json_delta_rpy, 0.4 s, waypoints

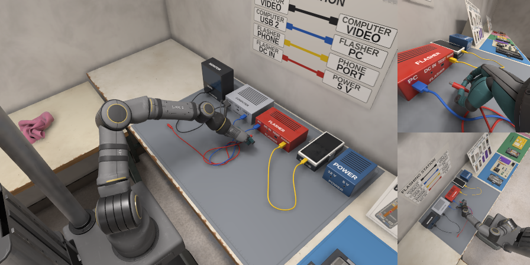R 578 50 39, 56 3 -83, 6 -100 1, 1, tips 15 29 90, 16 46 92, 6 38 52. Base. Camera 82 -457 796, 35 62 -70, 81 -58 -11

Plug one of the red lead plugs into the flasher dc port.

{"arm": {"position": {"x": 10.9, "y": -6.2, "z": -8.8}, "rotation": {"roll": 0.0, "pitch": -0.1, "yaw": -3.4}, "grip": 0.00, "thumb": {"thumb_x": 1.5, "thumb_y": 12.5, "thumb_z": -6.5}, "index": {"index_x": 2.4, "index_y": -13.0, "index_z": -8.6}, "middle": {"middle_x": 0.0, "middle_y": 0.0, "middle_z": -0.1}}}
